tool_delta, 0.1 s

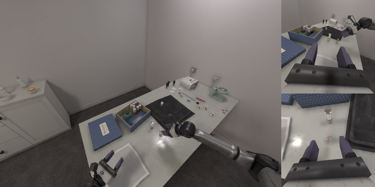R 189 654 410, -56 71 44, 62 0 79, 60. L -129 588 206, 53 0 85, 85 0 -53, 56. Base. Camera 767, 0 61 79, 100 0 0

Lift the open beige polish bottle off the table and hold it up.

R500500500 L500500500500500500500
